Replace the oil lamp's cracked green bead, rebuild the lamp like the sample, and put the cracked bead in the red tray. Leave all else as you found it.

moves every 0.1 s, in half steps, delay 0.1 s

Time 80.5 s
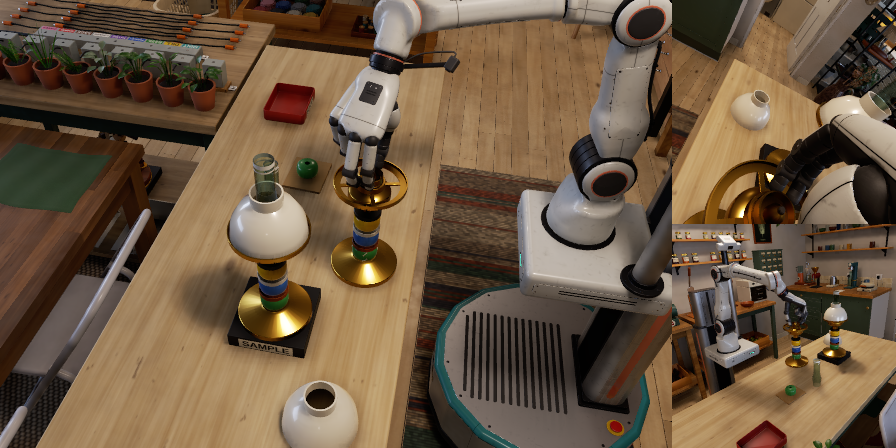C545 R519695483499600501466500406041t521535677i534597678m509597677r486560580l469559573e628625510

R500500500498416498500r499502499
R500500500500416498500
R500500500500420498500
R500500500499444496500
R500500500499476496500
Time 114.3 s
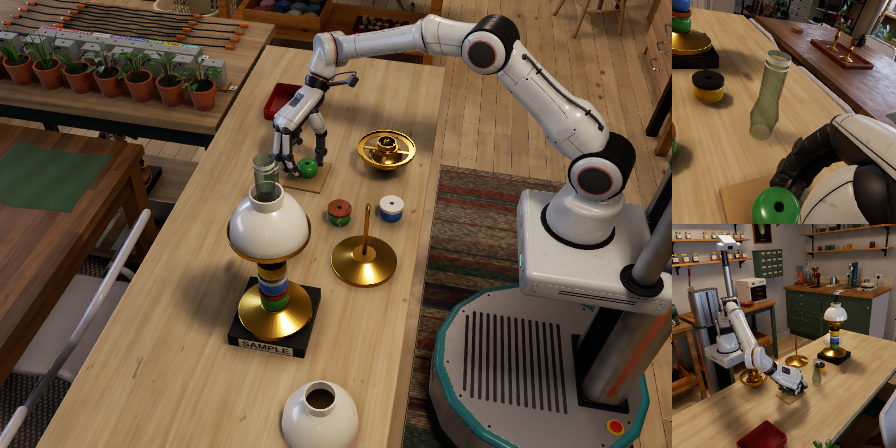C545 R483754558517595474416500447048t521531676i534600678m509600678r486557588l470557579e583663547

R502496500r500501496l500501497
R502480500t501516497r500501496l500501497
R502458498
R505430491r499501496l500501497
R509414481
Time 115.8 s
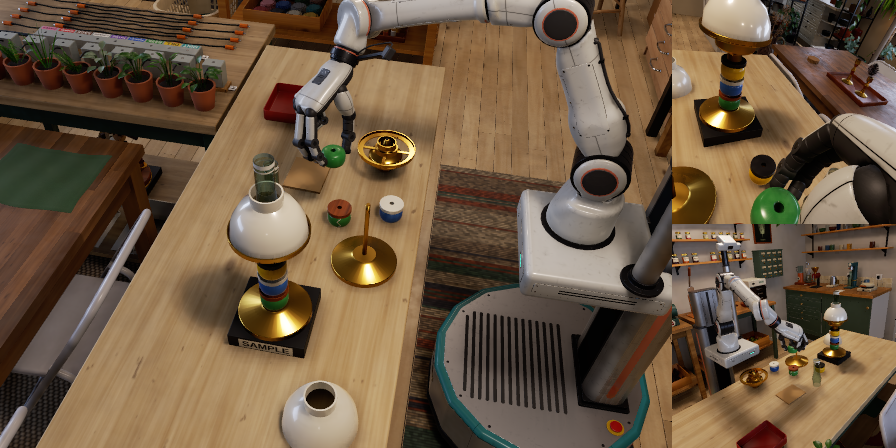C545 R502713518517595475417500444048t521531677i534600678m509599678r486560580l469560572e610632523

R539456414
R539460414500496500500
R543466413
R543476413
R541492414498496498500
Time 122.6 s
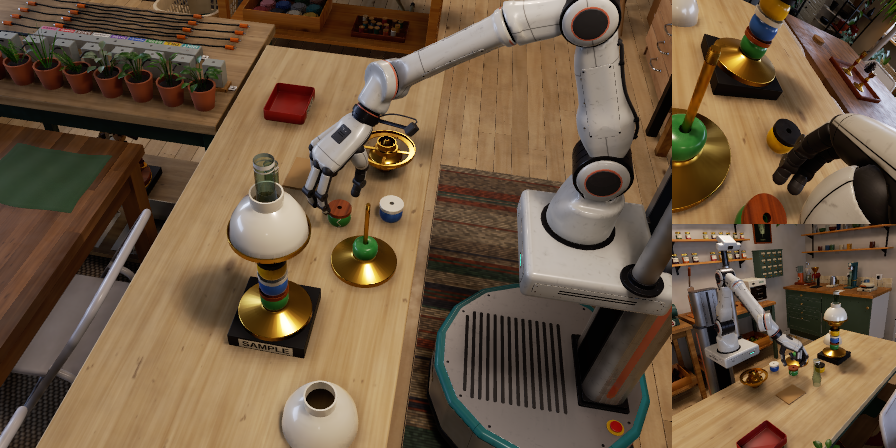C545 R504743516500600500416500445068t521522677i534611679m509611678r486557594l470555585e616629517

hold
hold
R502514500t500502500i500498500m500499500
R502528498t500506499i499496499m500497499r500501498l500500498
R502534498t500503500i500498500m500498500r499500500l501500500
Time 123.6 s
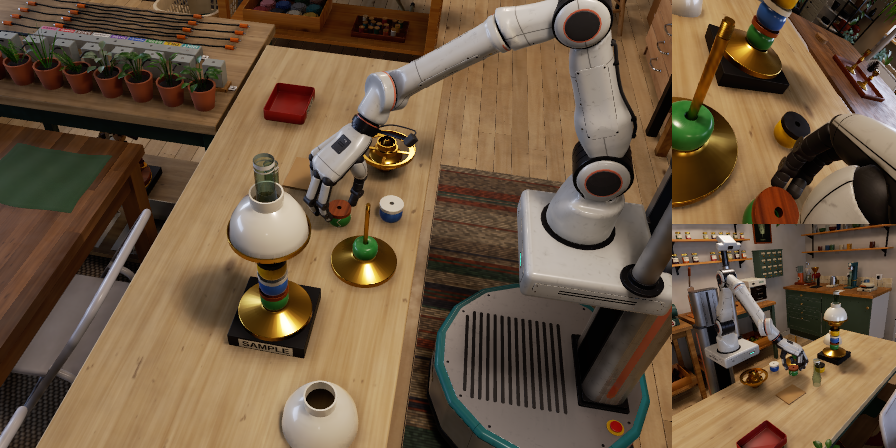C545 R504750516500600500417500444052t521529677i534602678m509603678r486557594l470555585e613630518

Rt500499500i500498500m500495500
Rm500495500
Rt500504499i500497499m500499499
Rt501512499i499495499m500498499r500500497l501501497
Rt501517497i499493498m500497498r500500496l501501496
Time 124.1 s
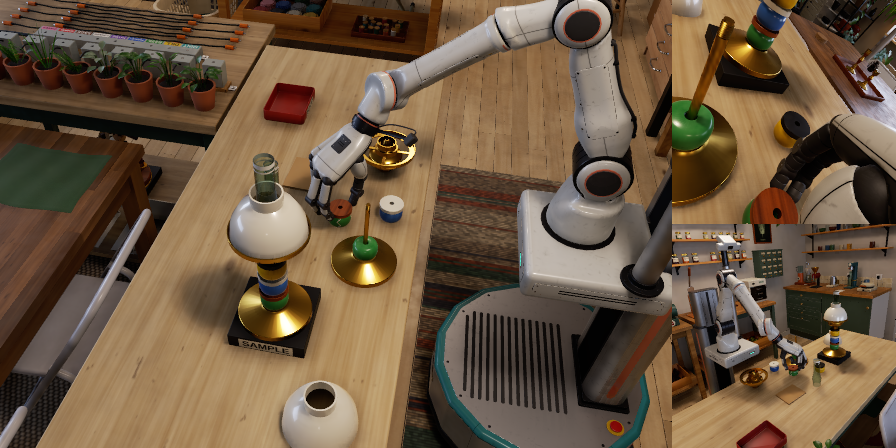C545 R504750516500600500417500445049t521529676i534599678m509599677r486557593l470556584e613630518

Ri499492498m499495498r500500496
R502498500t501515497i499490498m499494498r500500496l501501496
R502480500r500500496
R502456500m500494499r500501496l501501497
R504430497r500501496l500501497
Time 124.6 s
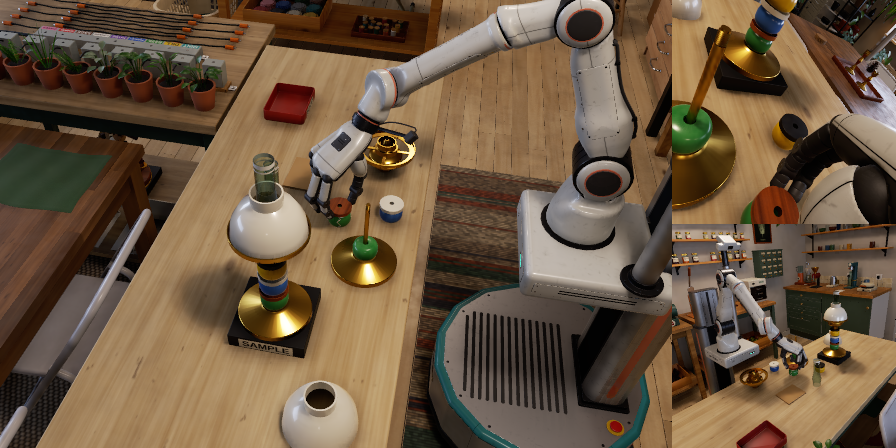C545 R504745516500600500417500445047t521531676i534600678m508599677r486557586l470557578e615629517

R505412491
R509404477r499501496l500501497
R517408461
R527420444500498498500r499501497l500501497
R531432431500496498500
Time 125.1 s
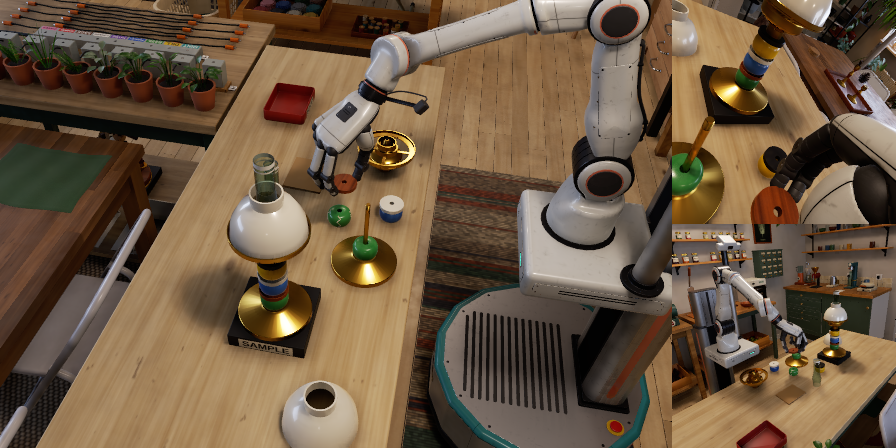C545 R508721507500600500417500444047t521531676i534600678m508599677r486559581l469559574e629625513

R534444421500494500500r500502498
R537452416
R537460418500496498500
R534470425500496498500
R522500453
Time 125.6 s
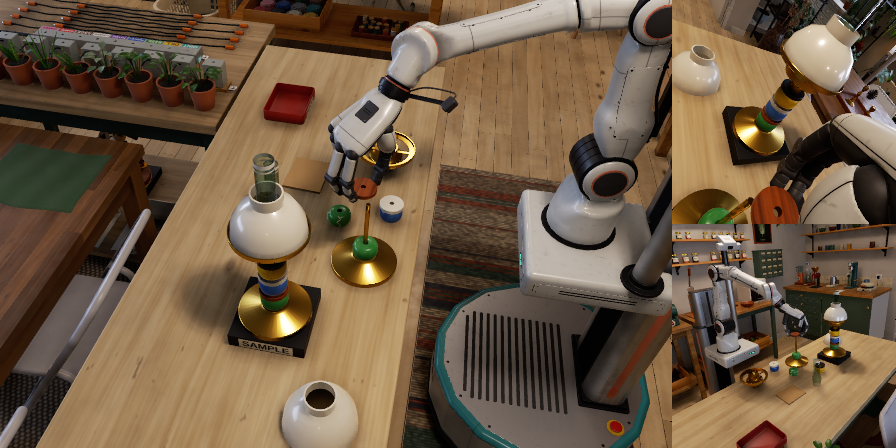C545 R517708485500600501419501441047t521531676i534600678m508599677r486560579l469559572e642624509

R509528481
R502528498
hold
hold
hold
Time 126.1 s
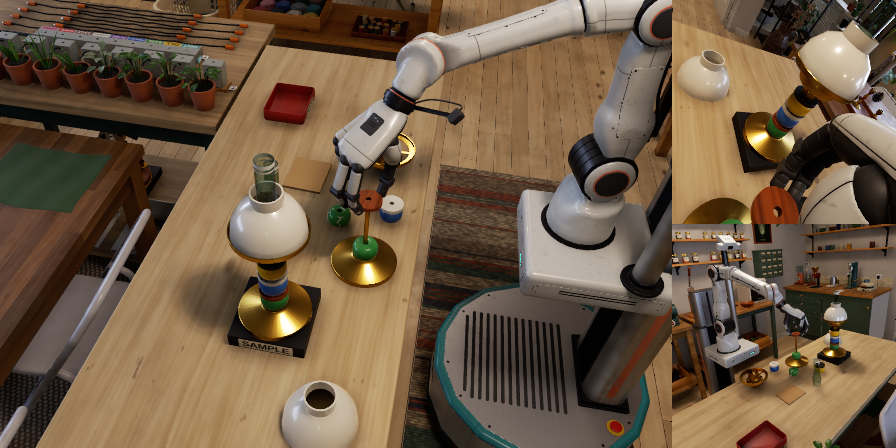C545 R518712483500600501419501441047t521531676i534600678m508599677r486560579l469559572e642624509

R502502502
R502504502
R502506502
R502508502
R500510502
R500512502
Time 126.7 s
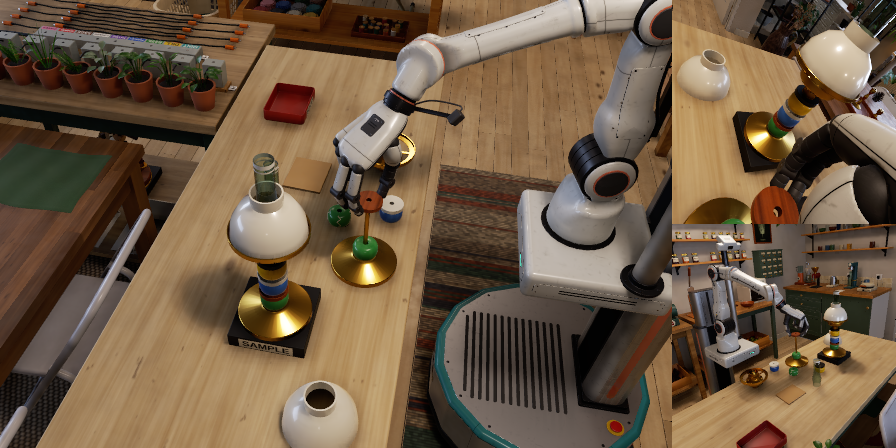C545 R518713483500600500419501441047t521531676i534600678m508599677r486560579l469559572e641624509

R502512502
hold
hold
hold
R500518502
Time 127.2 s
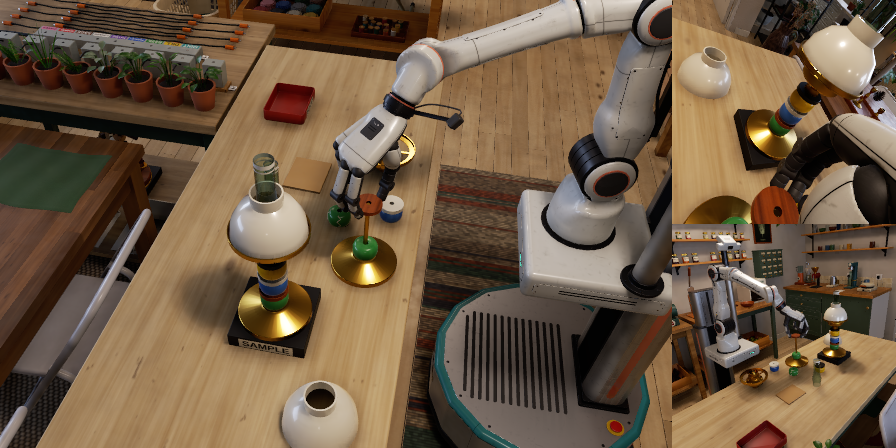C545 R518715483500600500419501441047t521531676i534600678m508599677r486560579l469559572e641624509

R502538502
R502558502
R502566500
R502572500
R502570502
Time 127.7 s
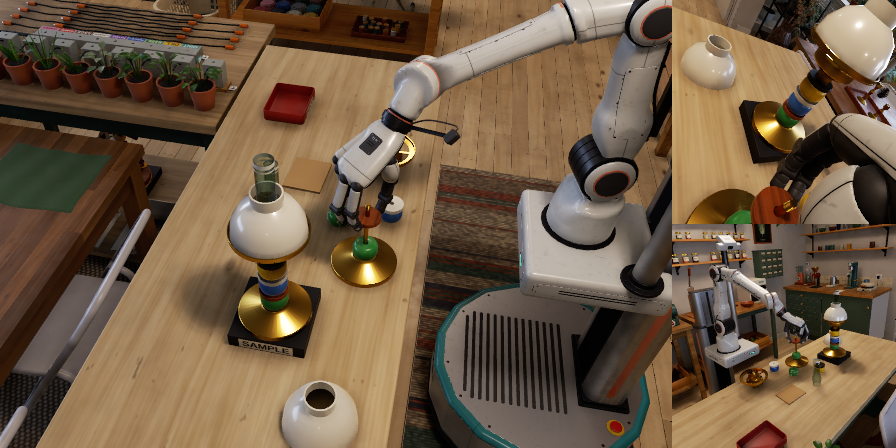C545 R518728483501600500419501441047t521531676i534600678m508599678r486560579l469559572e635624509

R502562502
R502550502
R502538502
R502524500t500511498i499492499m500496499
R502512500t500504500i500497500m500499500
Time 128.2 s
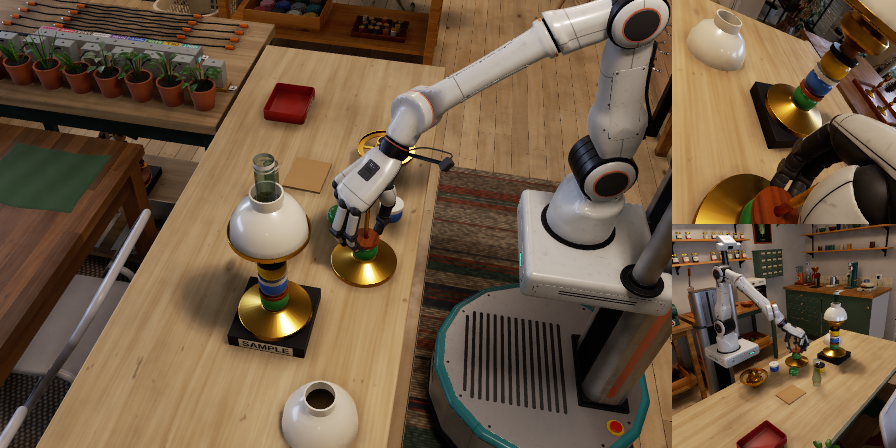C545 R518742483501600501419501441047t521531676i534600678m508599678r486560579l469559572e629625509

R502504500498498502500t500499500i500501500m500501500
R502502502t500499500m500501500
R502502502500500500500t501499500i500502500m500502500
Rt500498500i500503500m500503500
Rt500495500i500507500m500507500r500499502l500499502
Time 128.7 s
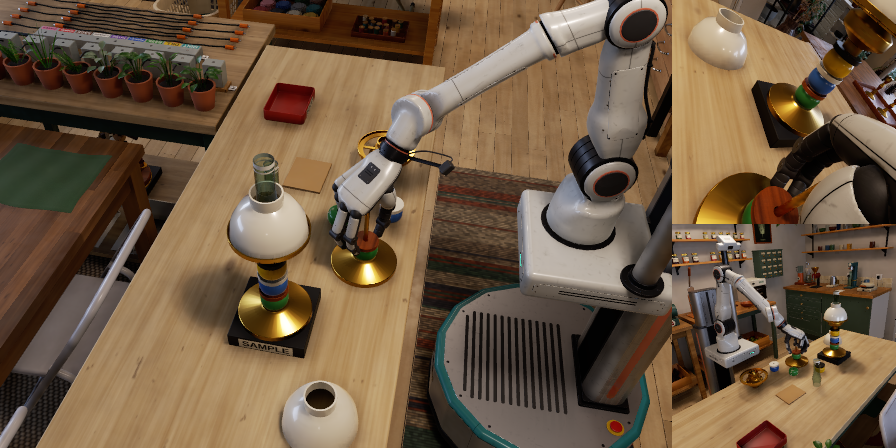C545 R518743483500600500420500440051t521529677i534602678m509601678r486560579l469559572e629625509

Rt500492500i500509500m500510500r500496504
Rt500495500r500498508l501497507
R502500502r500499506l501498504
R502484502r500500504l501497505
R502464502r500500503l501498504
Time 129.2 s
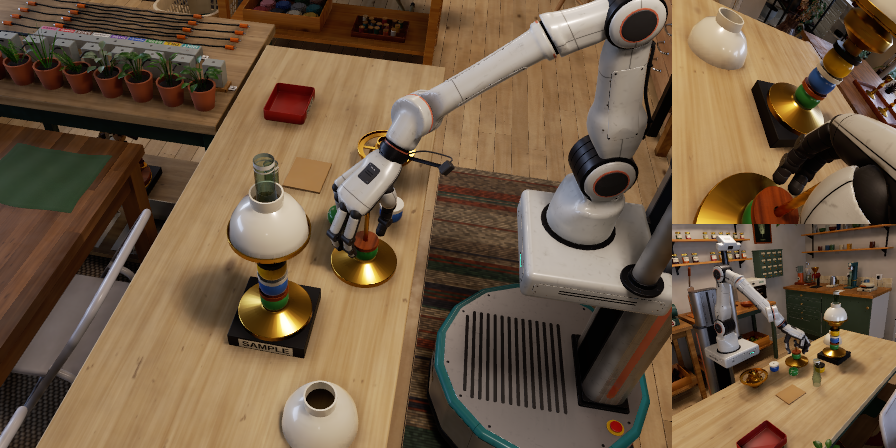C545 R518742483500600500420500440068t521522677i534611678m509611678r486557587l469556578e630625509

R500438502r500500503
R500418502r500500503l501500503
R500406502r500500503
R502406500r500500503l500501502
R503406506
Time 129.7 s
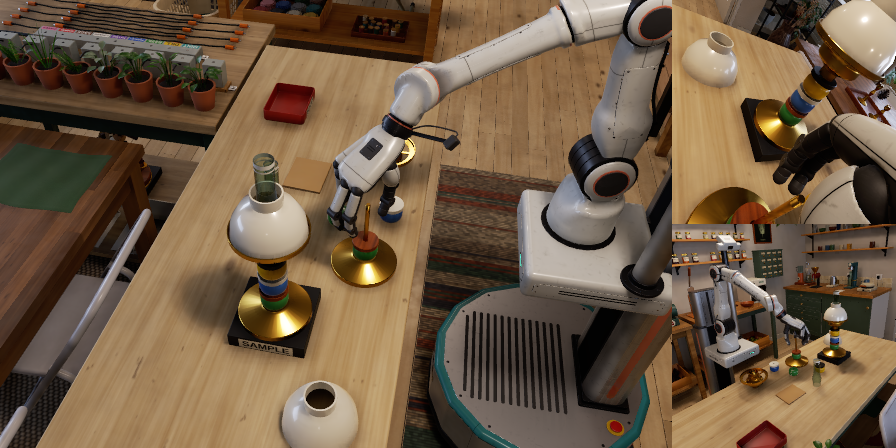C545 R518722483499600500420500441068t521522677i534611678m509611678r486557592l470555583e640624509

R506408513
R520442542500498498500
R536486574500494498500
R542522589500492498500
R540542587500490498500
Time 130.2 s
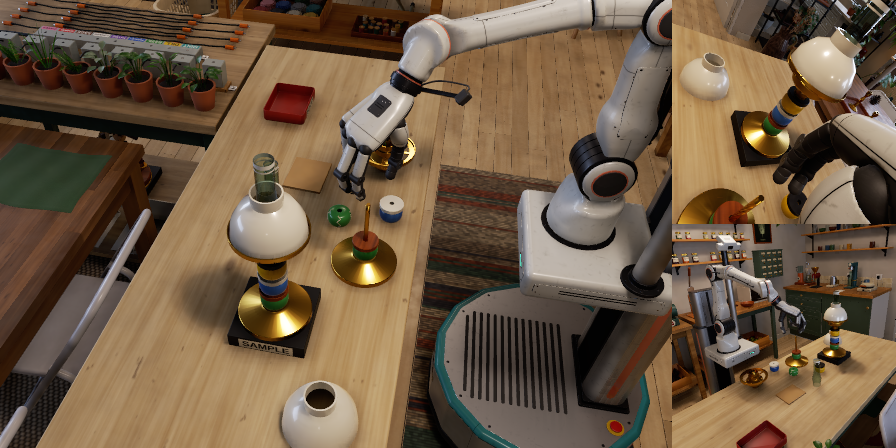C545 R523707494499600500421499438068t521522677i534611678m509611678r486557593l470555584e648623509

R537558582500492498500
R536566576500494498500
R533574568502492498500
R530582560502492500500
R522588545
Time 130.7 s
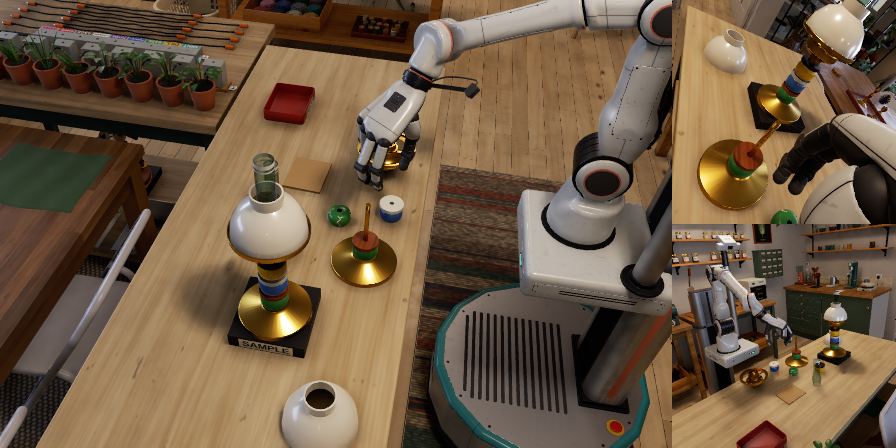C545 R533724514500600499426499432068t521522677i534611678m509611678r486557593l470555584e644623510

R516590530
R508576515
R505556505
R502532502
hold
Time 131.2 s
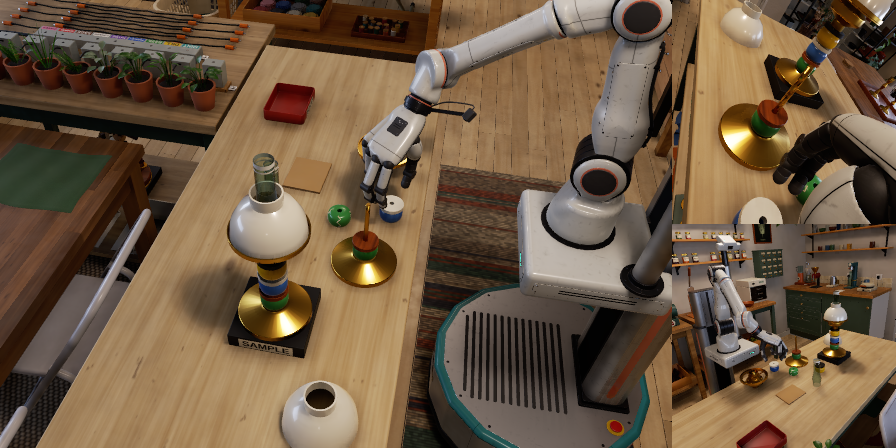C545 R536743520500600500427500432068t521522677i534611678m509611678r486557593l470555584e636624514

R502502500
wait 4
R500502500
hold
hold
R502516498t501502500i500498500m500498500
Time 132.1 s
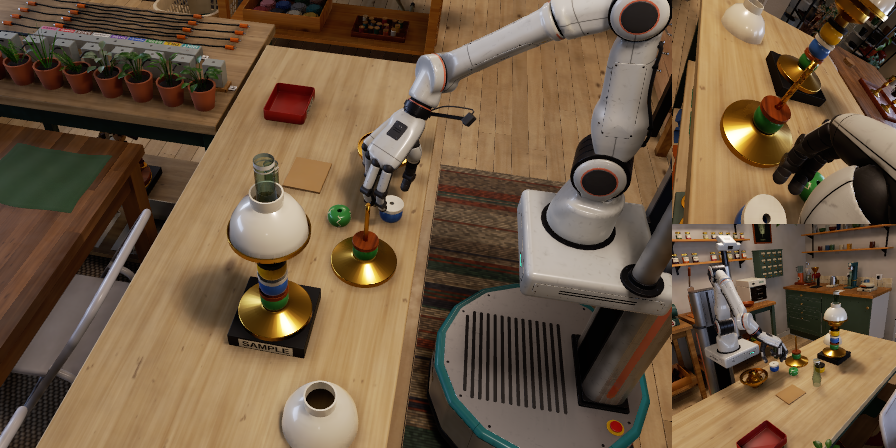C545 R535743520500600500427500432068t521522677i534611678m509611678r486557593l470555584e636624514

R500532498m500499500
R500546500t501507499i499496499m500497499r500500498l500501498
R500548502t500501500i500499500m500499500r499500500l500500501
R502540500t500505500i500497500m500497500r500500499l500500499
R502528500t500500501i500499500m500499500r500500501l501500501
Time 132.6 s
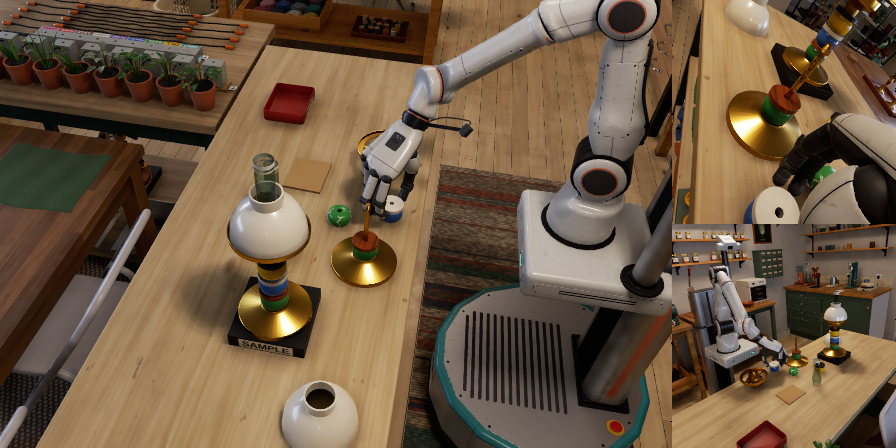C545 R535753520500600500427500432061t522526676i534608678m509609678r486557593l470556584e629625516

R502514500t500504500i500495500m500496500r500500501
R502506500500498500500t500499500i500495500m500496500
Ri500495500m500496500
R500502500500500500500i500495500m500496500
Ri500495500m500496500
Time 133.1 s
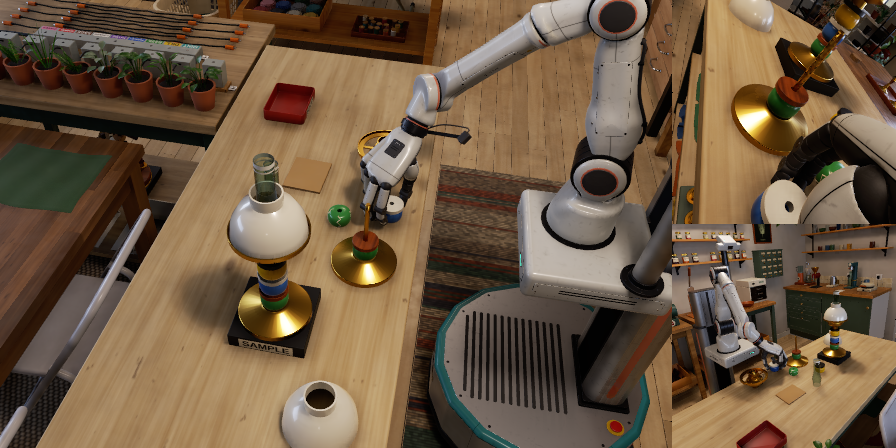C545 R535756520500600500427500431055t522527677i534602678m508603677r486557594l470556584e628626517

Ri500495500m501496500
Ri500501500m501496500
Ri500501500m500496500
Rm500496500
Rt500504500i500498500m499500500
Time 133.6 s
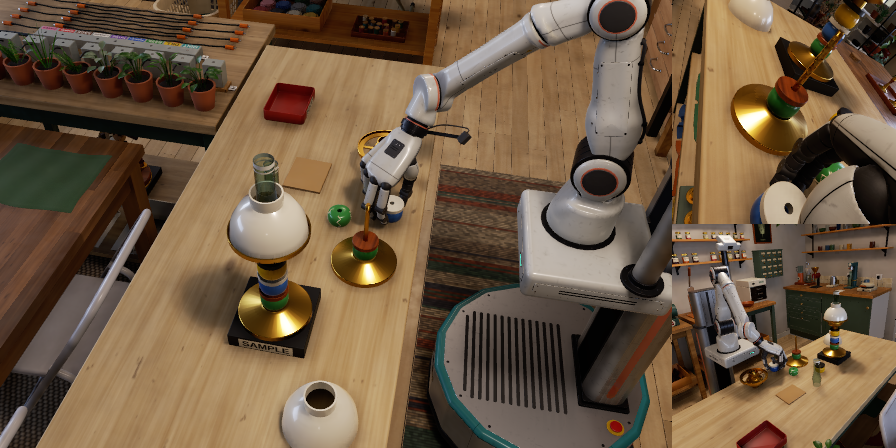C545 R535756520500600500427500431052t522526677i534600678m509598678r486557594l470556584e628626517

Rt500510499i499495499m500498499r500500498l500500498
Rt500515498i499493499m500496499r500500496l500500496
Rt501516497i499493498m500493498r500500496l501500496
Rt501516497i499491498m500492497r500500496l501501496
Rr500500496l501501496
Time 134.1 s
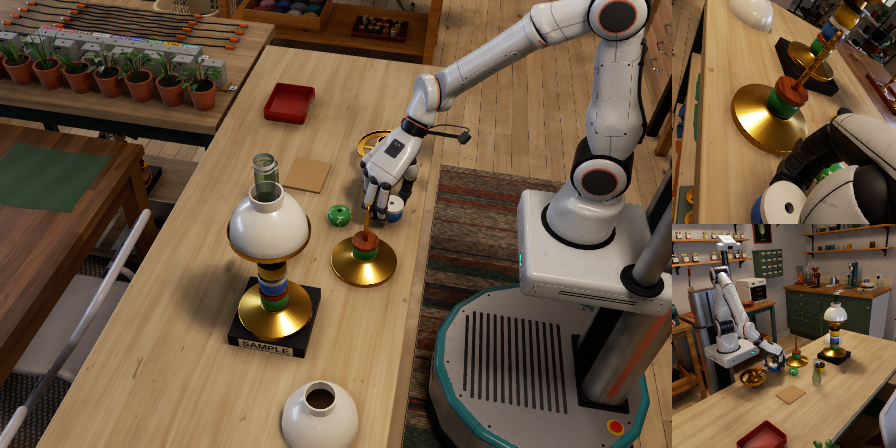C545 R535756520500600500427500431047t521529676i534598678m509597678r486557589l470556580e628626517

Rm500492498r500501496
Rr500501496l500501497
R502498500r500501496l500501497
R502480500
R500456500r499501497l500501497
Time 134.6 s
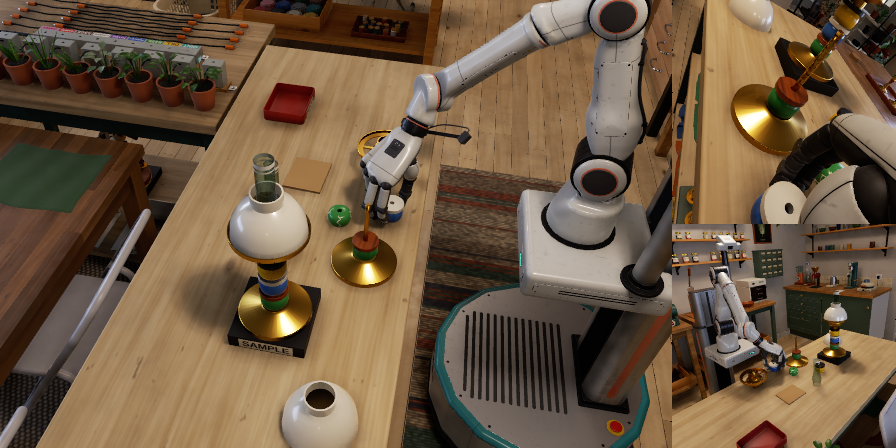C545 R535754520500600500427500431047t521529676i534597678m509597678r486558583l470558575e629625516

R497428496
R494408487r500502498l500501498
R489398477
R486402468500502498500
R480408456500506498500r499502499
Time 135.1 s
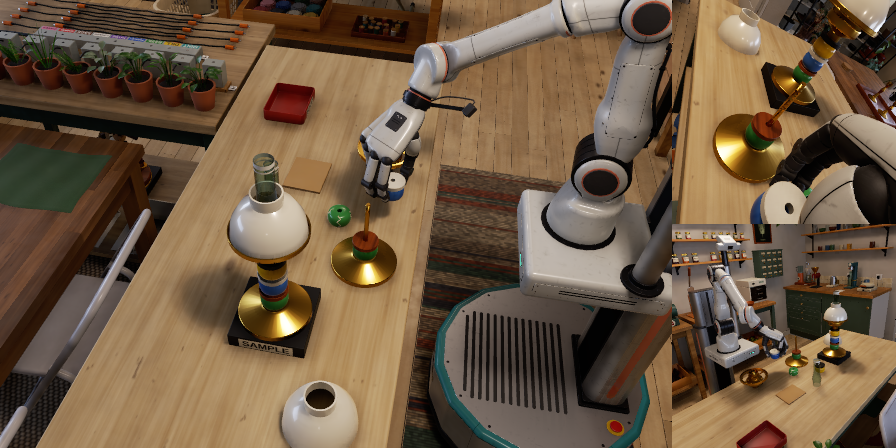C545 R533730515500600500427500432047t521529676i534597678m509597678r486560580l469559572e642624511

R475412447500506500500
R474418443498506500500
R472420439498506500500
R469430432500506500500
R466446424500508500500
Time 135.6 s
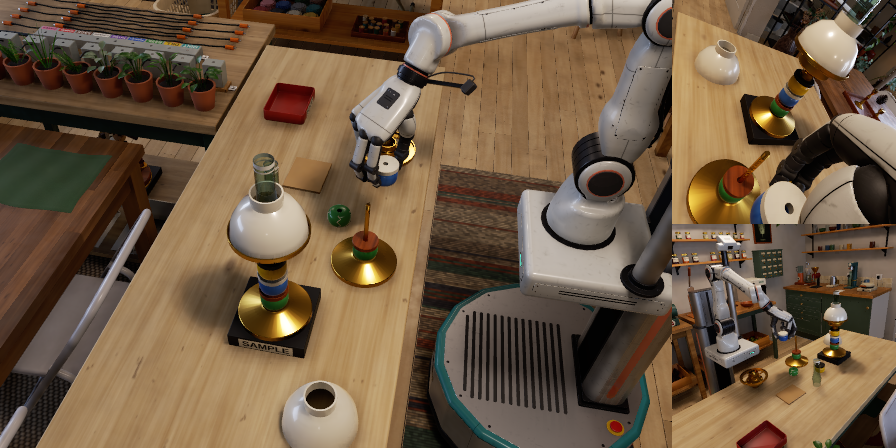C545 R525707498501600501423501437047t521529676i534597678m509597678r486561580l469559572e647623509

R463472418498508502500
R463496422498506502500
R477524451498504502500
R494538483
R502530500
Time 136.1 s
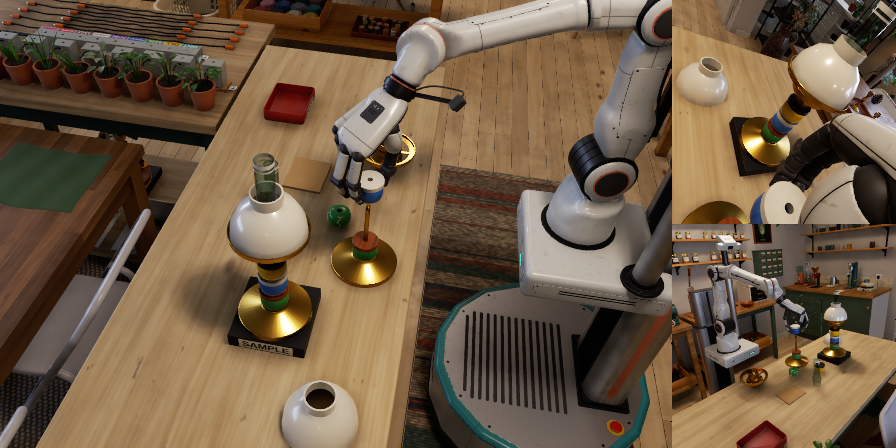C545 R518708482501600501420501441047t521529676i534597678m509597678r486561580l469559572e642624509

hold
hold
hold
hold
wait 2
R503500504
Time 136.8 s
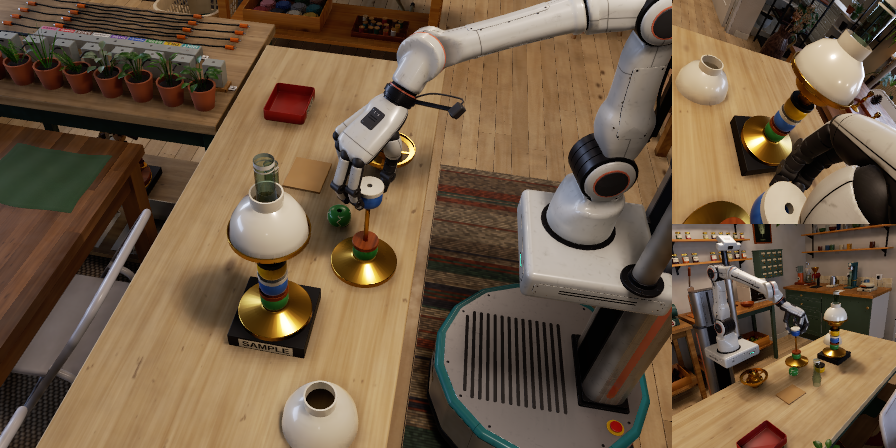C545 R518709483500600500420500441047t521529676i534597678m509597678r485561580l469559572e642624509

hold
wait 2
R502502500
R500504498
R499506496
R500508498
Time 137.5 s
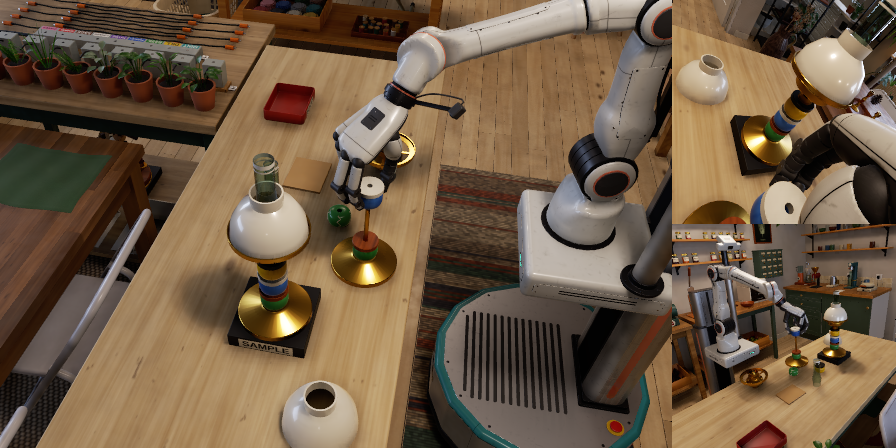C545 R518710482500600500420500441047t521529676i534597678m509597678r485561580l469559572e642624509

R502512502
R502512502
R500498500
hold
R502494502
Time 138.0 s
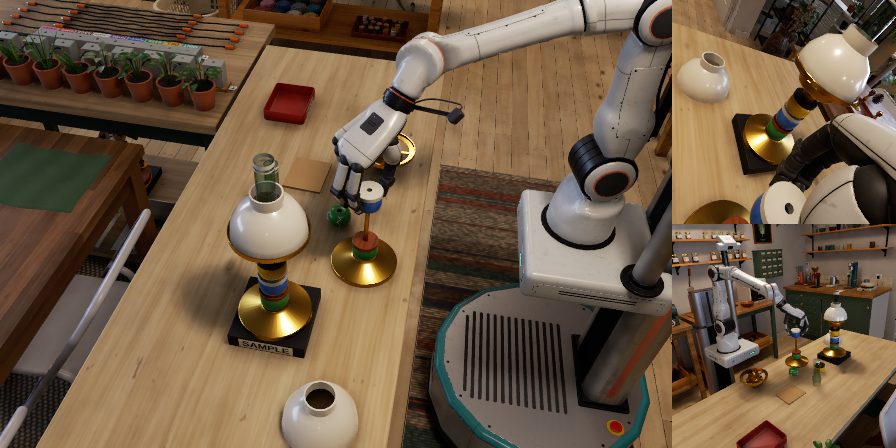C545 R518711482500600500420500441047t521528676i534597678m509597678r485561580l469559572e642624509

hold
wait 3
R500502502
R502504502
R502508502
R502510502
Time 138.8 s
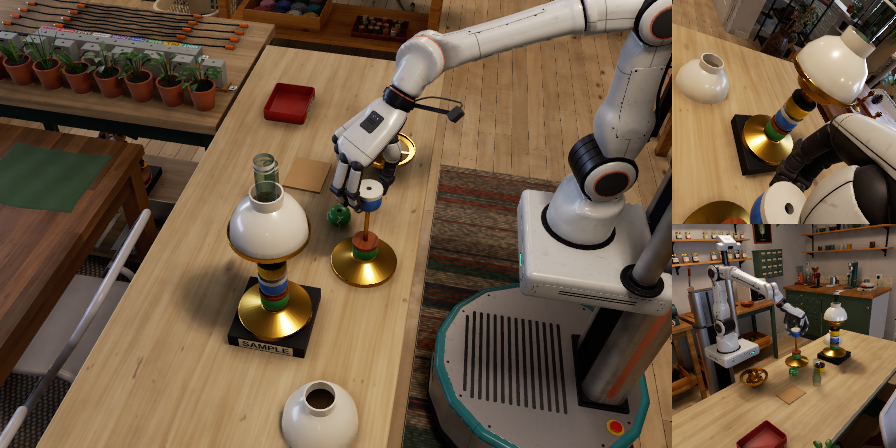C545 R518711482500600500420500441047t521528676i534597678m509597678r485561580l469559572e642624509

R502512502
R502512502
R502512500i499493499m499492497
R502512500
R502510502
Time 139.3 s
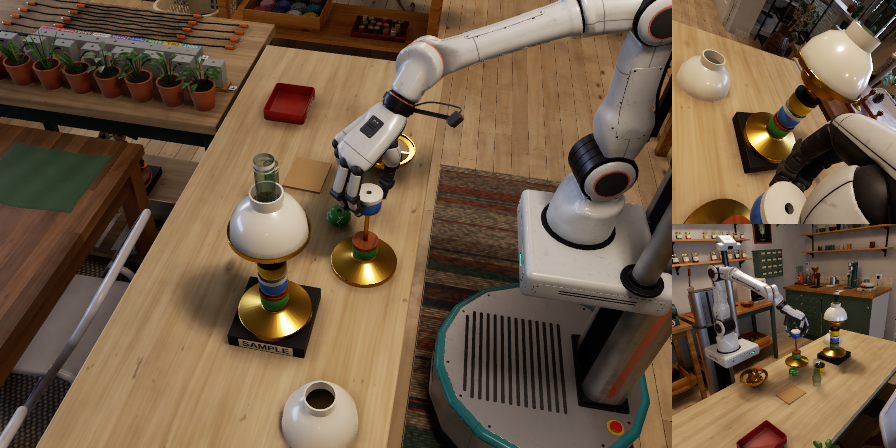C545 R518714482500600500420500441047t521528676i534597678m509597678r485561580l469559572e641624509

R502510502
R500512502
R500512502
R502510502
R502510502
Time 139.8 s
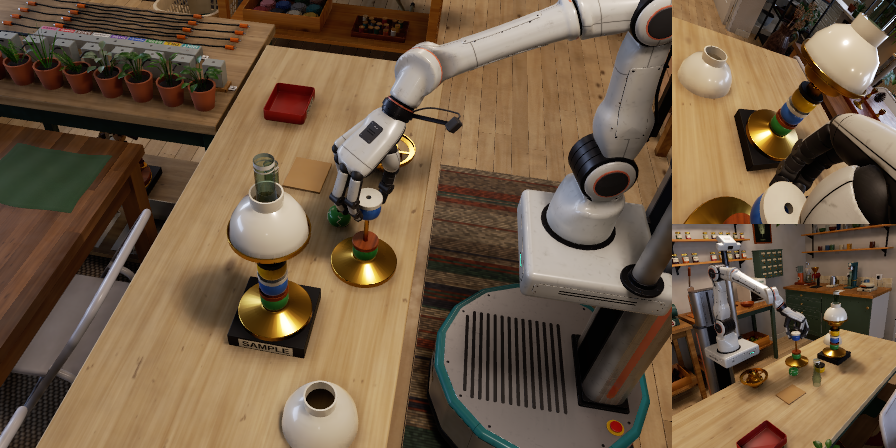C545 R518717482500600500420500441047t521528676i534597678m508597678r485561580l469559572e640624509

R502512500
R502512500
R502512502
R502510502
R500506502
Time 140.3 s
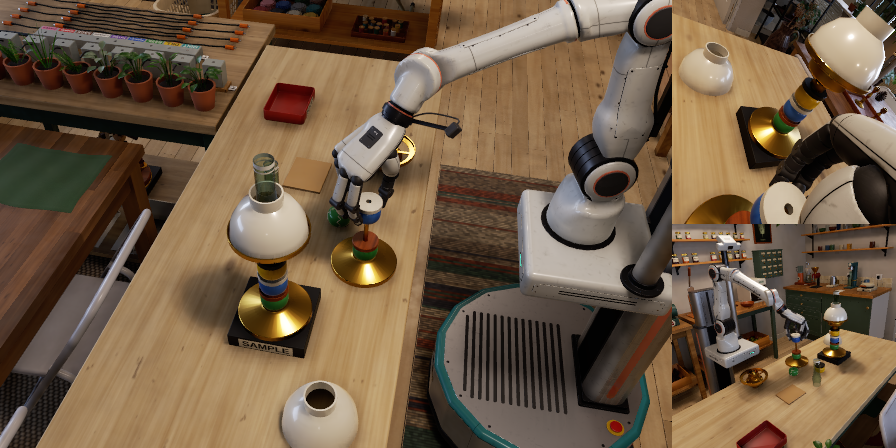C545 R518720482500600500420500441047t521528676i534597678m508597678r485561580l469559572e639624509

hold
hold
hold
hold
R502514500
R502532500
